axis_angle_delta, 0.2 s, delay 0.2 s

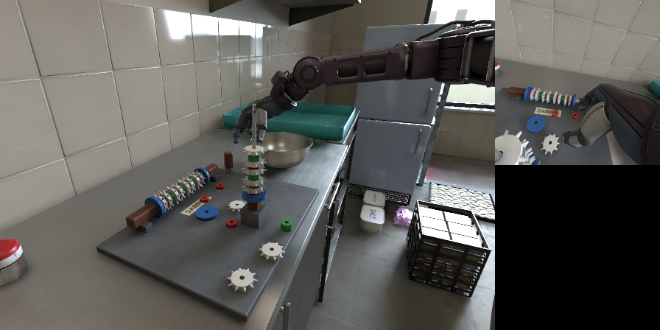R 562 -256 169, 3 46 -89, 100 -6 0, 31, tips 12 10 105, 12 69 106, 6 37 62, -8 35 54, -18 33 49. Base. Camera 156 186 372, 62 -68 -40, -74 -67 -1

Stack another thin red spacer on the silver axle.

position: 6.7 -0.4 -7.7; rotation: -0.01 -0.01 -1.00 16.1; gripper: 3.1; thumb: 0.0 0.0 0.0; index: 0.0 0.0 0.0; ring: 0.0 0.0 0.1; little: 0.1 0.0 0.0
base: 0.0 0.0 0.0
